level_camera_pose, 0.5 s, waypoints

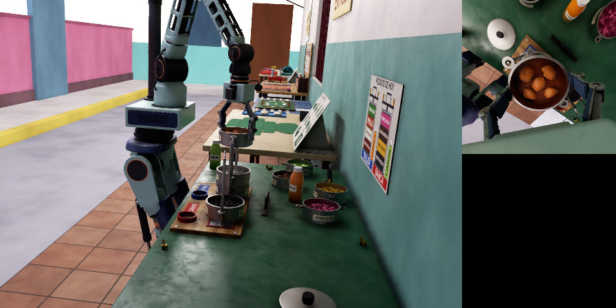R 35 309 1476, 0 100 0, 74 1 -67, 121. Base. Camera 548, 1 25 97, 100 -5 0
R509577619500600500574501433121 B500500500

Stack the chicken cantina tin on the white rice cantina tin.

R509580619500600500574501433112
